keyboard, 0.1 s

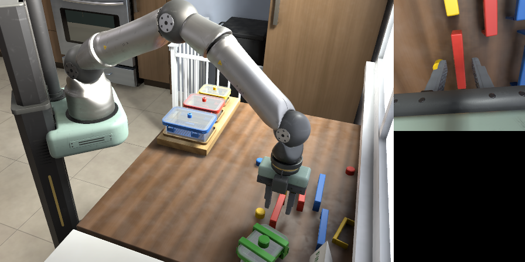R 202 646 658, 0 100 0, 91 0 -41, 40. Base. Camera 686, 0 55 84, 100 -1 0

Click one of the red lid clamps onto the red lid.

> x40
